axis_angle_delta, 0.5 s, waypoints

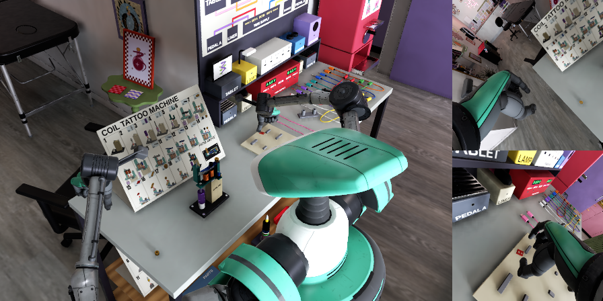R 569 -529 945, 10 -1 -99, 30 -95 4, 33, tips 16 14 110, 15 82 117, 7 43 74, -10 40 66, -21 39 60. L 472 257 1200, -1 0 -100, -98 18 1, 17, tips 15 -25 124, 15 -69 126, 7 -44 74, -10 -40 66, -21 -39 59. Base. Camera -223 566 1950, 51 -56 -65, -74 -67 0

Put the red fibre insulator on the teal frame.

right position: -0.1 0.2 -1.4; rotation: 0.91 0.15 -0.39 3.1; gripper: 1.5; thumb: 0.1 1.2 -0.4; index: 0.2 -1.4 -0.9; middle: -0.1 0.0 0.0; ring: 0.0 0.0 -0.1; little: 0.1 0.0 0.0
left position: 0.0 0.0 0.0; gripper: 1.7; thumb: 0.0 -0.1 0.0; index: 0.0 0.0 0.0; middle: 0.0 0.0 0.0; ring: 0.0 0.0 0.0; little: 0.0 0.0 0.0
base: 0.0 0.0 0.0
